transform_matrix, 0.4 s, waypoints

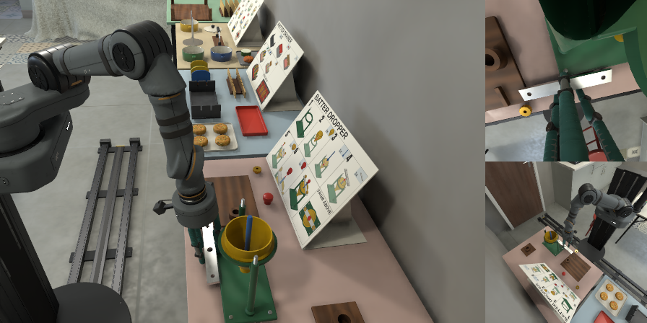R 483 -124 775, 15 1 -99, 47 -88 6, 44. Base. Camera 426 -754 1541, 17 78 -60, 98 -18 5
matrix: 0.870 0.470 0.147 0.483 0.475 -0.880 0.006 -0.124 0.132 0.065 -0.989 0.775; gripper: 0.044
base: 0.000 0.000 0.000

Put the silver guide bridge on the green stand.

matrix: 0.872 0.467 0.146 0.459 0.471 -0.882 0.008 -0.137 0.133 0.062 -0.989 0.804; gripper: 0.034
